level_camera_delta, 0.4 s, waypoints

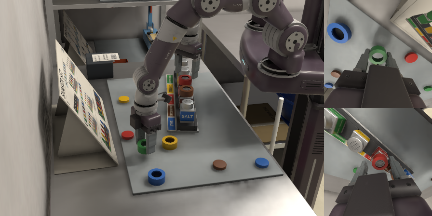R 109 666 1406, 0 100 0, 77 0 -64, 66. L -33 740 1035, 0 100 0, -57 0 82, 49. Base. Camera 796, 1 51 86, 100 -2 0

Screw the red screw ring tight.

R534485604500479500500 L525444592500477500490 B500500500
